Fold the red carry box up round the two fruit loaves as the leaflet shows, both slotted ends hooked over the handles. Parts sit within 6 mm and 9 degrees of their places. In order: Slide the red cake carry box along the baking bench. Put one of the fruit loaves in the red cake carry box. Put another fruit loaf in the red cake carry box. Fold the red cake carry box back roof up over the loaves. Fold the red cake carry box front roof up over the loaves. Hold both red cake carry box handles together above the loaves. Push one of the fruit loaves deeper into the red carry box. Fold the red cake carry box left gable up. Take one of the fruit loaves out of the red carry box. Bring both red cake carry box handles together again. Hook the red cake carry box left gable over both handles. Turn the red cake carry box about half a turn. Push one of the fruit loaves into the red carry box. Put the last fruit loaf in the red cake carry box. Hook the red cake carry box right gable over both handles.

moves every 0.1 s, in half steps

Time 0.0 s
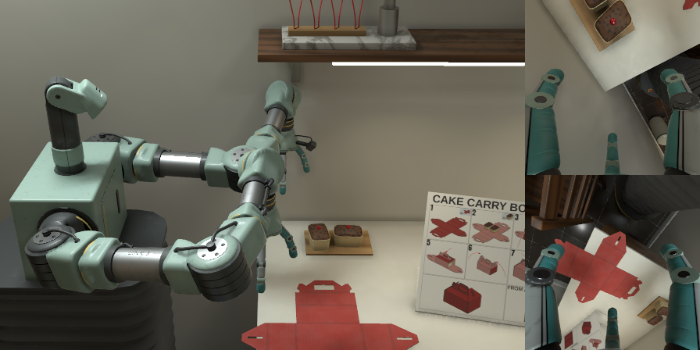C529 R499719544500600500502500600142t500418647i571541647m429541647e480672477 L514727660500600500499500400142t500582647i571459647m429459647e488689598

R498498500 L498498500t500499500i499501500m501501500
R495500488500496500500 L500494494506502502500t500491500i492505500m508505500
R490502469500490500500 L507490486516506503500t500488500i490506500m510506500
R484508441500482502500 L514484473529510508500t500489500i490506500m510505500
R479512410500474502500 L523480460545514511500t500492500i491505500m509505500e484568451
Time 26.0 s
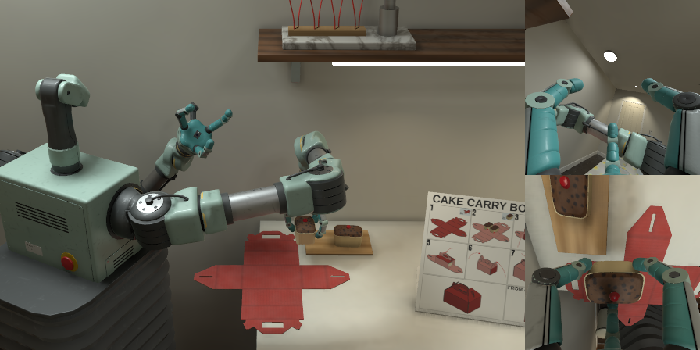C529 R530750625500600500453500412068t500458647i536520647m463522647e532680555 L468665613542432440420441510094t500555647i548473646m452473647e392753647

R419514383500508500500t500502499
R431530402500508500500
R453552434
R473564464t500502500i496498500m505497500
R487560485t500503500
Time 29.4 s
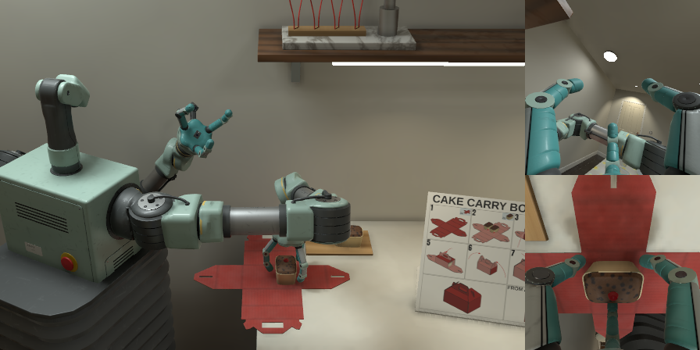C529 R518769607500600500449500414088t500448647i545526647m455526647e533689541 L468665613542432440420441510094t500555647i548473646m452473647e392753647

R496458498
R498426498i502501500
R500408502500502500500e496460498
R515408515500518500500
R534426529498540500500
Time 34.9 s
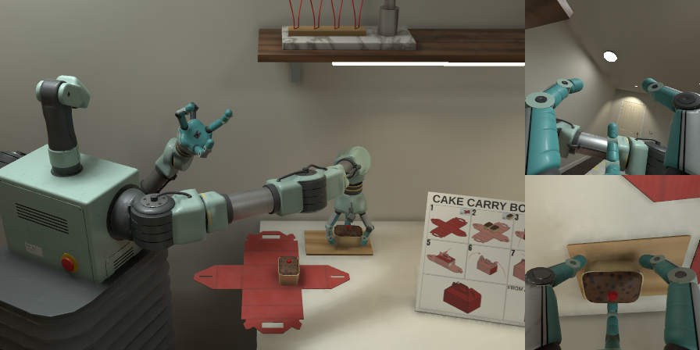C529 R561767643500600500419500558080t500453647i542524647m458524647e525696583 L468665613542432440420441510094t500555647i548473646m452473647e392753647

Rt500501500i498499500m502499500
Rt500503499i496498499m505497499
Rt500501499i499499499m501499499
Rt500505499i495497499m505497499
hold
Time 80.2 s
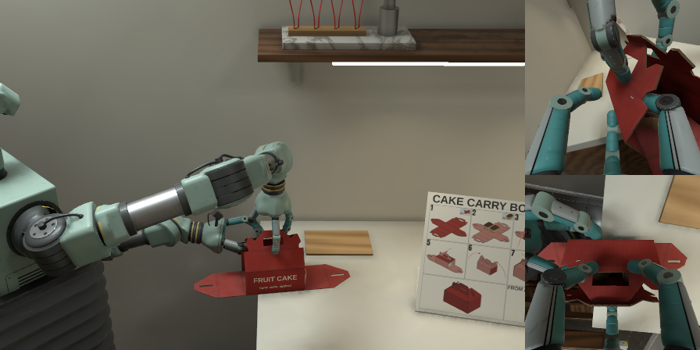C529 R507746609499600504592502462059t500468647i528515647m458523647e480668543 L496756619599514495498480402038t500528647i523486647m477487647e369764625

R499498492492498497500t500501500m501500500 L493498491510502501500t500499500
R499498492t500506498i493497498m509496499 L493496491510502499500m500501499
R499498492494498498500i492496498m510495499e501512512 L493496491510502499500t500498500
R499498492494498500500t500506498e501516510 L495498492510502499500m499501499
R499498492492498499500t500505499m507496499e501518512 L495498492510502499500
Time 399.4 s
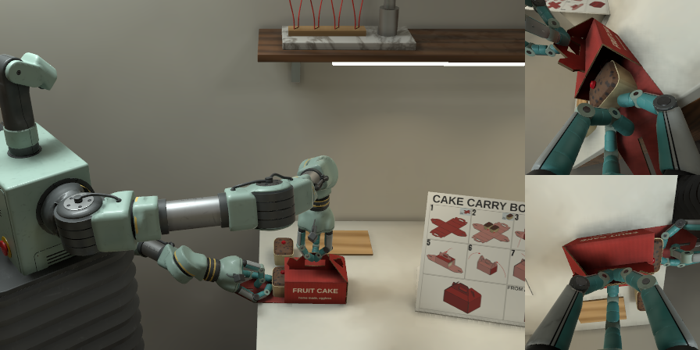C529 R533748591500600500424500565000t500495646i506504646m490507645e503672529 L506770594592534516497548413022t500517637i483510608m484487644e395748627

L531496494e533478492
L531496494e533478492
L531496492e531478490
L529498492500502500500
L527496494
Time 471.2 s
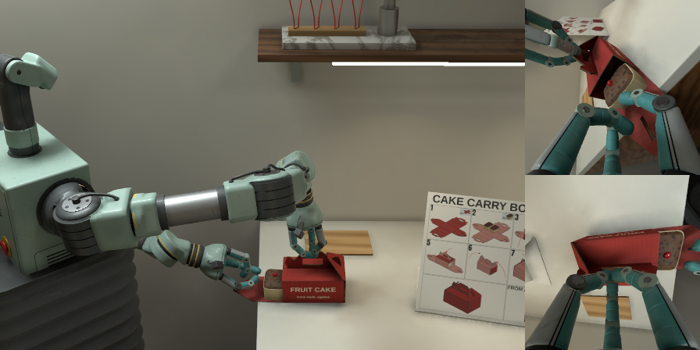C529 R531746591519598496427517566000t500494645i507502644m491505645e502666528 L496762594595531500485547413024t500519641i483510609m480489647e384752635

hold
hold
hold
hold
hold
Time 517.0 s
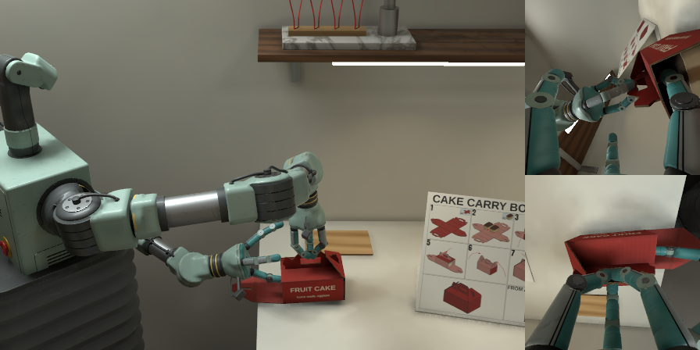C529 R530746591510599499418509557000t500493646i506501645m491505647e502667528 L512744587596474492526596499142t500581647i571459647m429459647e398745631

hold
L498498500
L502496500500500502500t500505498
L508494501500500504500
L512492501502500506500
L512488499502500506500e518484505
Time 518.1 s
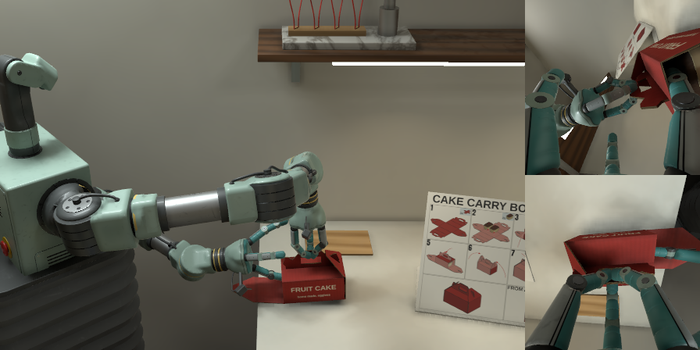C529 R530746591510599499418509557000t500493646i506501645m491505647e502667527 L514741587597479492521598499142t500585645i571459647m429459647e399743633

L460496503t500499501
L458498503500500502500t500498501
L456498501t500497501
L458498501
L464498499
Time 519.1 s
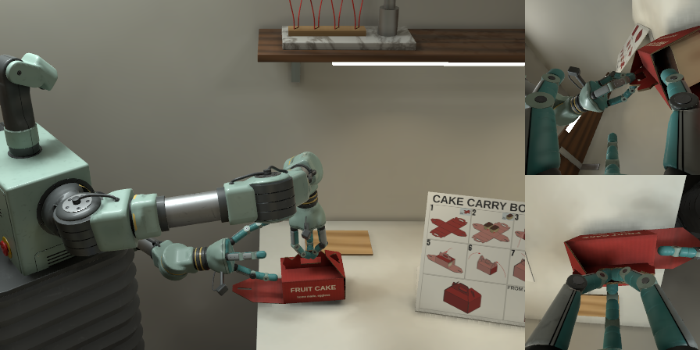C529 R530746591510599499418509557000t500493646i506501645m491505647e502667527 L502742587598481492519598499142t500582647i571459647m429459647e391748637

hold
hold
hold
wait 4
L496506500
L496514500500502500500
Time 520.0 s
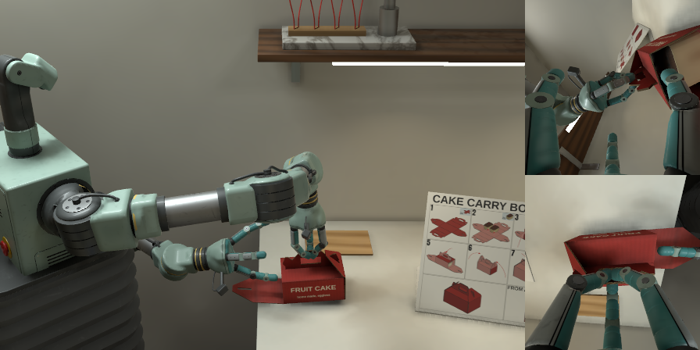C529 R530746591510599499418509557000t500493646i506501645m491505647e502667527 L502742587598481492519598499142t500582647i571459647m429459647e390748637

L496528500
L498536498e502500494
L498538498500502500500e503500492
L498530498
L498518500
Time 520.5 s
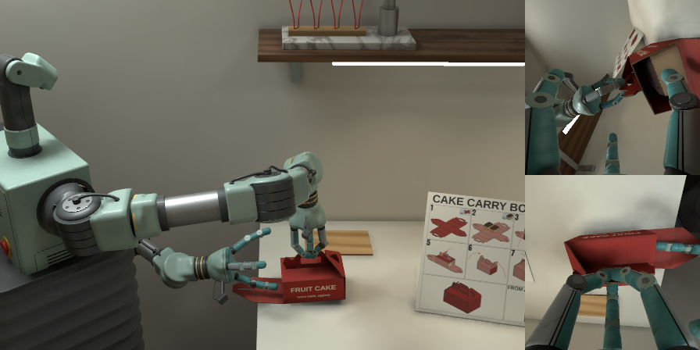C529 R530746591510599499418509557000t500493646i506501645m491505647e502667527 L502749587598481491519598499142t500582647i571459647m429459647e390748636

L496508500
hold
hold
hold
hold
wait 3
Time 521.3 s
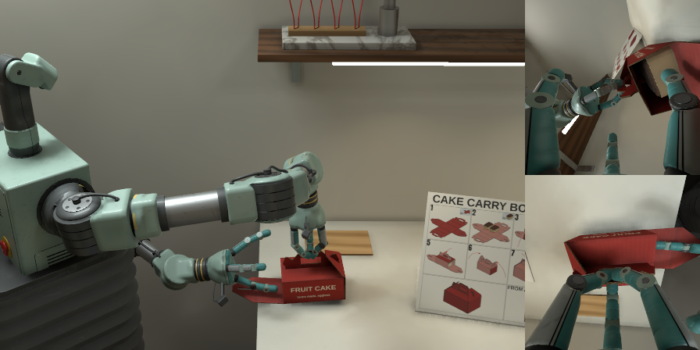C529 R530746591510599499418509557000t500493646i506501645m491505647e502667527 L502750587598481491519598499142t500582647i571459647m429459647e390749635

hold
hold
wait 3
L498498506500502502500
L499500512500504506500
L503504518499506510500
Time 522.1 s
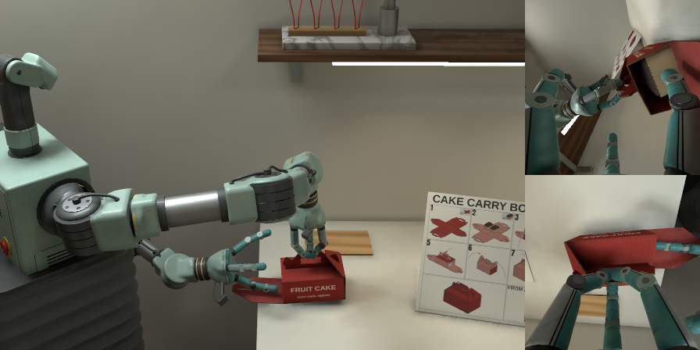C529 R530746591510599499418509557000t500493646i506501645m491505647e502667527 L502750587598481490519598499142t500582647i571459647m429459647e390748636

L502508522501506512500
L503512518
L499514512
L498514504500502502500
L496510502
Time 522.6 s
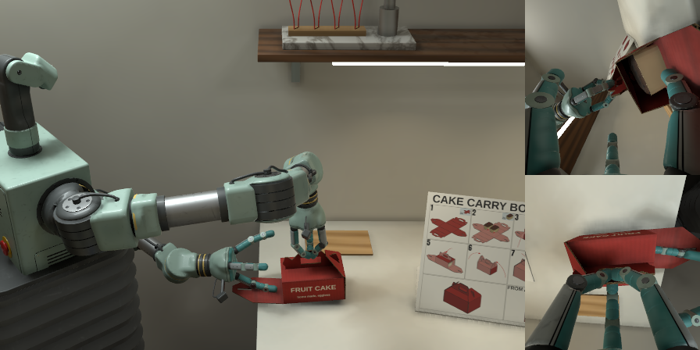C529 R530746591510599499418509557000t500493646i506501645m491505647e502667527 L503754591598487487513599499142t500582647i571459647m429459647e390747639

R492494499500500496500
R486490499501500492500
R476486500501500484500 L498500500
R466484499500500476500
R456482499499500466500 Lt500502499
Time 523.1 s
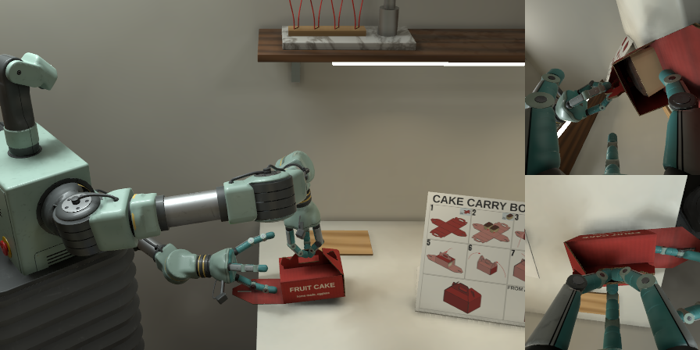C529 R528745591517598500419515557000t500493646i506501645m491505647e502665526 L503755591598488487512599498142t500580647i571459647m429459647e390747639

R446480498499500460500
R440482499499500456500
R436486499501500456500 Lt500504498
R434490499501500454500
R440494499501500458500 Lt500505498
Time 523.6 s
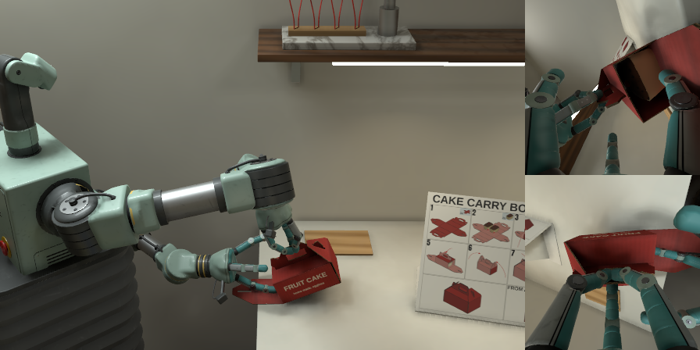C529 R517742591546589499427538557000t500493646i506501645m491505647e501659529 L503754591598488487512599498142t500580647i571459647m429459647e390747639

R474496500499500484500
R514498501499500512500 Lt500505498
R546500501499500536500
R554502500499500542500 Lt500505498
R540502501501500534500
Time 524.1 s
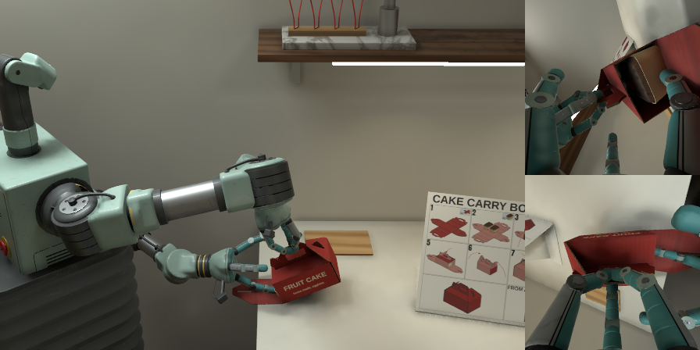C529 R519742591541591499425535557000t500493646i506501645m491505647e501660528 L503754591598488487512599498142t500581647i571459647m429459647e390747639

hold
hold
hold
R498496500
hold
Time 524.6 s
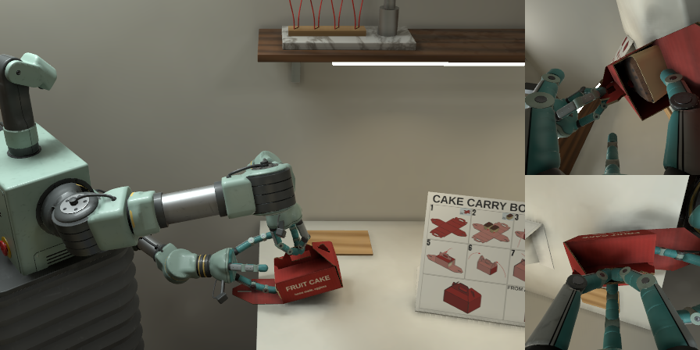C529 R522743591533594500423528557000t500493646i506501645m491505647e502662526 L504754591598488487512599498142t500582647i571459647m429459647e390747639

hold
hold
hold
hold
R506498500500500506500
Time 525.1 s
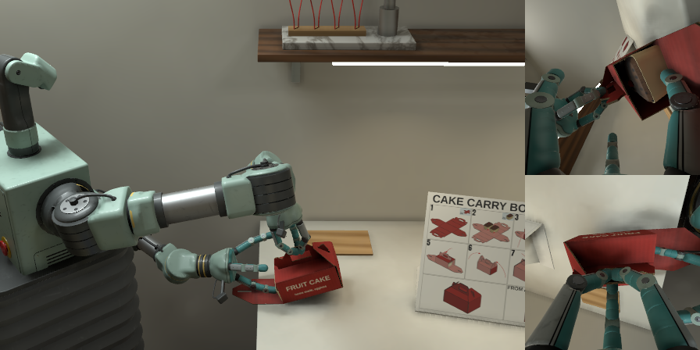C529 R522743591533594500423528557000t500493646i506501645m491505647e502662526 L504754591598488487512599498142t500582647i571459647m429459647e390747639

R518502501499500514500 Lt500505497
R528504502500500524500
R530506500500500528500 L496500500
R528508500500500526500 L494496502500498500500
R524506500500500520500 L490488501
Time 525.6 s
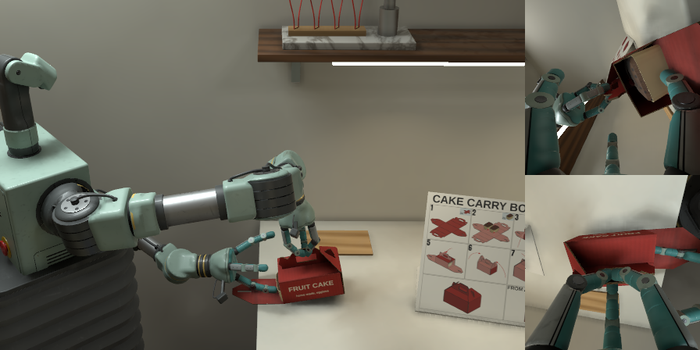C529 R526744591521598499420518557000t500493646i506501645m491505647e502665526 L504754591598488487512599498142t500581646i571459647m429459647e390747639

R516504501501500516500 L486478505500496498500t500506498
R510500501 L481466507498494494500
R502498500500498506500 L483456509499492492500t500500501
L487452509499492492500t500496502e500498506
R498496500500500500500 L493452512499492490500t500495502e504494504
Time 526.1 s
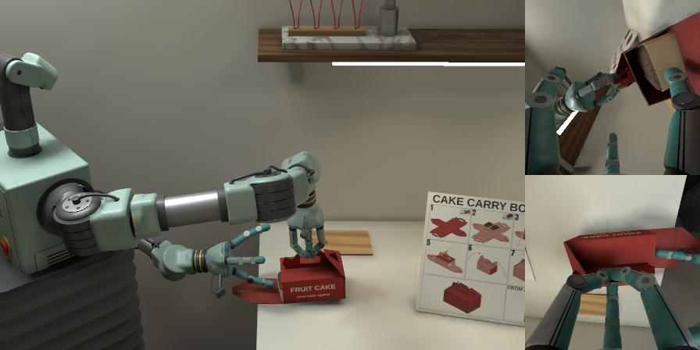C529 R530746591511599499418510557000t500493646i506501645m491505647e502666527 L501748592598484491515599498142t500585645i571459647m429459647e388748640

R498496500 L497458512501492490500
L503466510501492492500
L508478507500494494500
hold
L502492502
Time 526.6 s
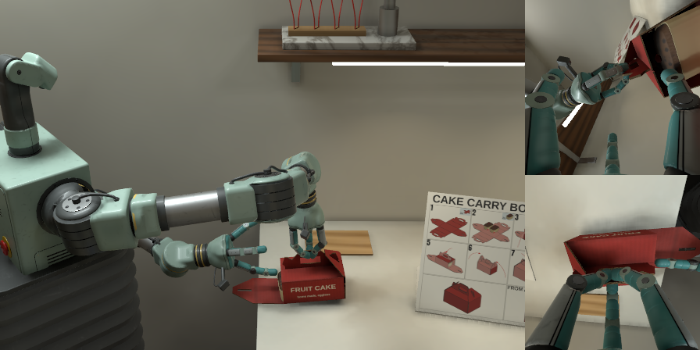C529 R530746591511599500418510557000t500493646i506501645m491505647e502666527 L502742594598480495520598499142t500582646i571459647m429459647e389747640

hold
L498496500
hold
hold
hold
hold
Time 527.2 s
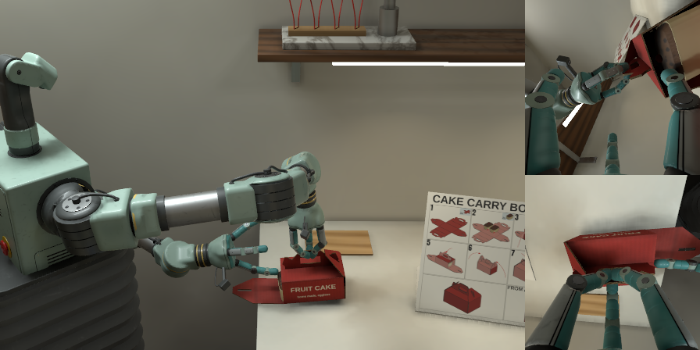C529 R530746591512599500418510557000t500493646i506501645m491505647e502666527 L503742594598479496521598499142t500582646i571459647m429459647e389747639

hold
hold
hold
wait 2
L502496500500500498500
L506498500
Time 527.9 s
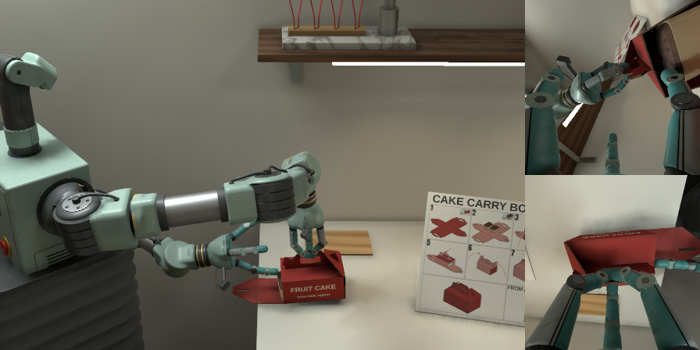C529 R530746591512599500418510557000t500493646i506501645m491505647e502666527 L503742594598479496521598499142t500582646i571459647m429459647e389747639

L514498501
L520496502500500498500
L524492500
L524490500
L526490500
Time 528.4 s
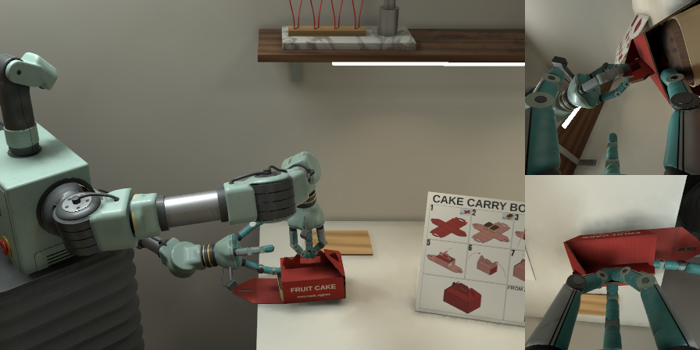C529 R530746591512599500418510557000t500493646i506501645m491505647e502666527 L507742594597478496522598500142t500582646i571459647m429459647e393746637

L528494500500500498500
L526496500
L524498500
L516502501500500500500
L508506501500500502500
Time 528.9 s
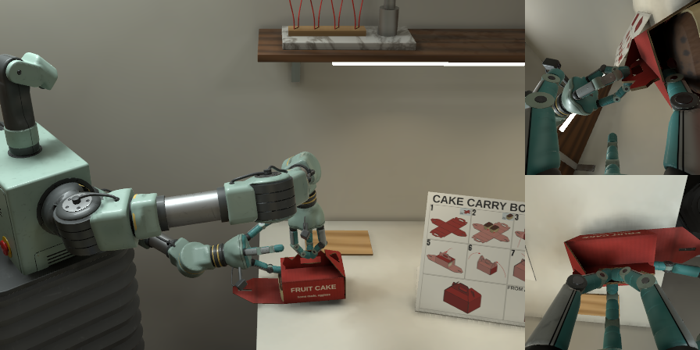C529 R530746591512599500418510557000t500493646i506501645m491505647e502666527 L513742594597477496523597500142t500581647i571459647m429459647e397744635

L502508500t500501500
L500510500
L498506500500500502500t500503499
L498504500
Lt500505498
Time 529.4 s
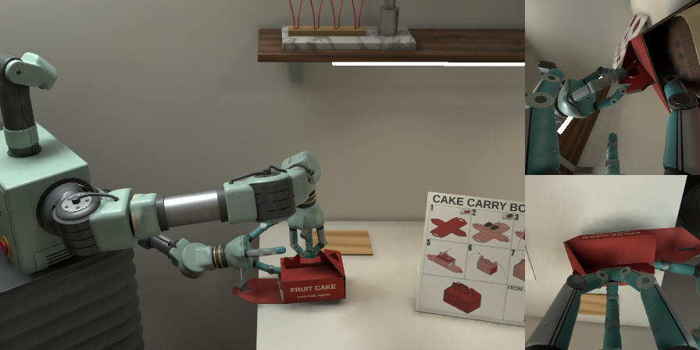C529 R530746591512599500418510557000t500493646i506501645m491505647e502667527 L514743594598479495521598500142t500579648i571459647m429459647e397744634

Lt500506498
hold
Lt500507497
L494502500t500507497
L492502501500500502500
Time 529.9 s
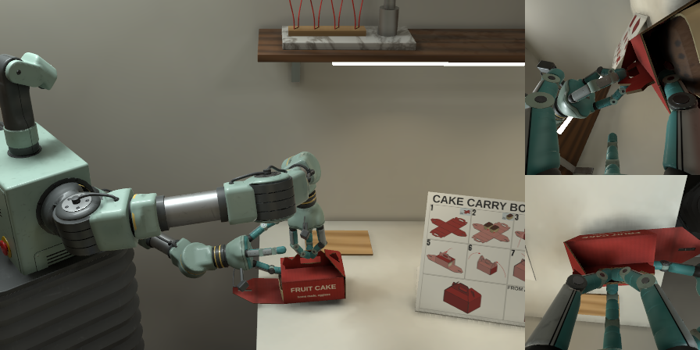C529 R530746591512599500418510557000t500493646i506501645m491505647e502667527 L514743594598479495521598500142t500580648i571459647m429459647e397744634

L486502503500500504500t500508497
L482500505500500506500t500508496
L480502504497500508500t500508496
L480502504t500508496e493498517
L484502503500500506500t500509496e495498514
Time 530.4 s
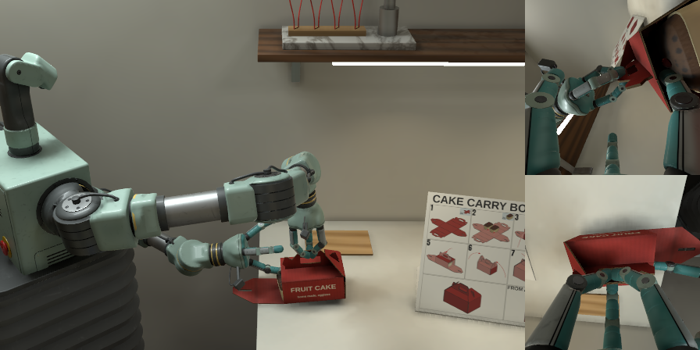C529 R530746591512599500418510557000t500493646i506501645m491505647e502666527 L512743595598482496518598499142t500581647i571459647m429459647e395744636

Le499496510
hold
hold
hold
L494504502t500509496
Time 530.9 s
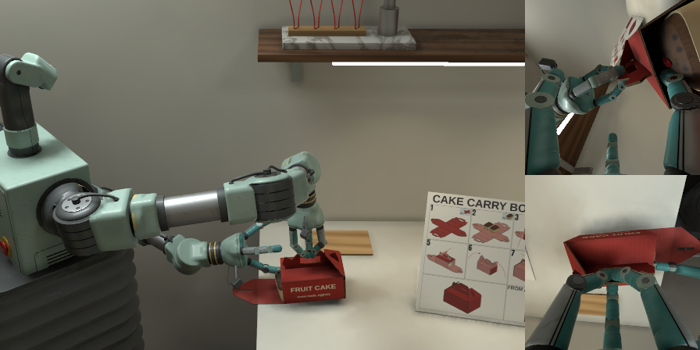C529 R530746591512599500418510557000t500493646i506501645m491505647e502666527 L511743595598483496517599500142t500581647i571459647m429459647e395744638

L494504504
L491504507
L491504511
L491504513
L493504514
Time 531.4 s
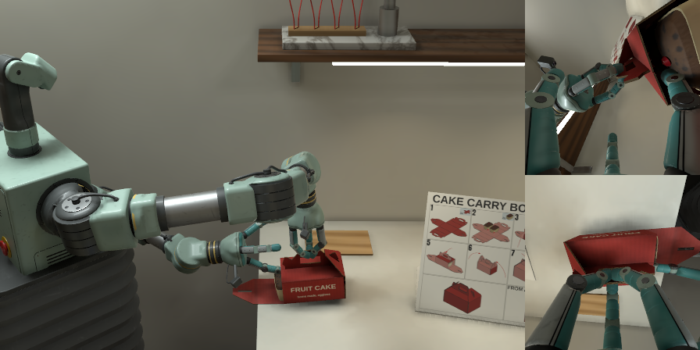C529 R530746591512599500418510557000t500493646i506501645m491505647e502667527 L510743597598483496517599500142t500582646i571459647m429459647e394744639

L493502512
L493502510
L493502508t500507497
hold
hold
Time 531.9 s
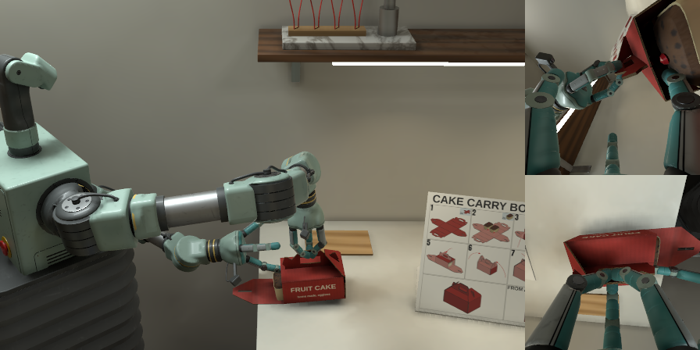C529 R530746591512599500418510557000t500493646i506501645m491505647e502667527 L510743598598483495517599499142t500583646i571459647m429459647e394744640

Lt500506498
hold
hold
L494504500t500505498
hold
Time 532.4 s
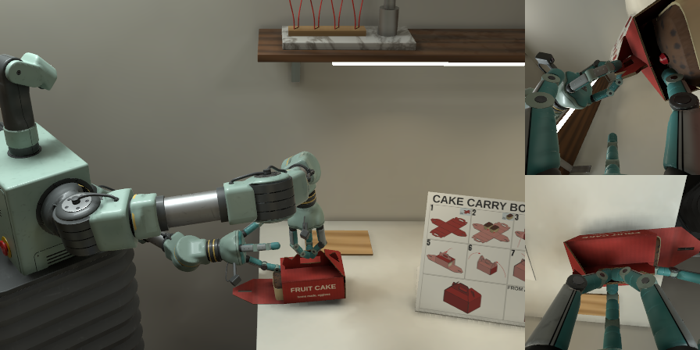C529 R530746591512599500418510557000t500493646i506501645m491505647e502667527 L510743598598483495517599499142t500583646i571459647m429459647e394744640

L490504495
L488502493
L487502491t500505497
L487502491
L489504491
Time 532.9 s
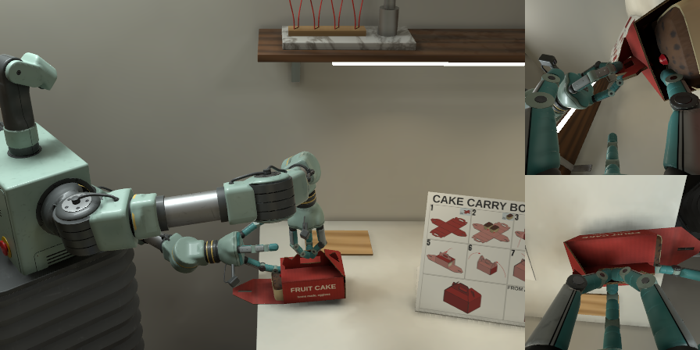C529 R530746591512599500418510557000t500493646i506501645m491505647e502667527 L509743597598483496517599500142t500582647i571459647m429459647e393745639

L491504491
hold
L492502495
hold
hold
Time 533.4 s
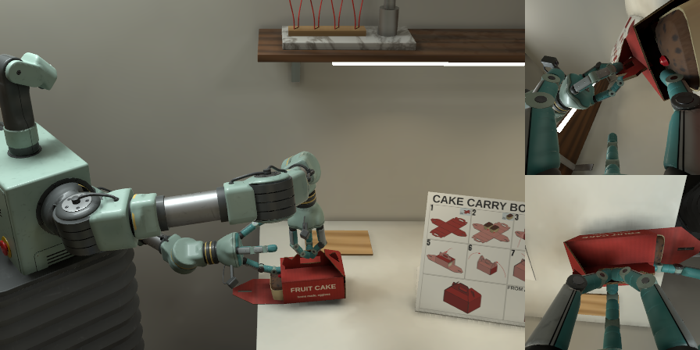C529 R530746591512599500418510557000t500493646i506501645m491505647e502667527 L508743597598483496517599501142t500581647i571459647m429459647e392745639

Lt500507498
hold
Lt500507497
hold
hold
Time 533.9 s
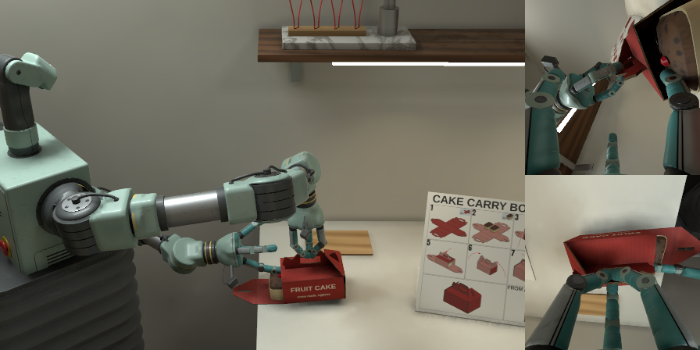C529 R530746591512599500418510557000t500493646i506501645m491505647e502667527 L508743597598483496517599501142t500582647i571459647m429459647e392745639

Lt500507497
hold
L494502498
L492502499t500507497
L490502503
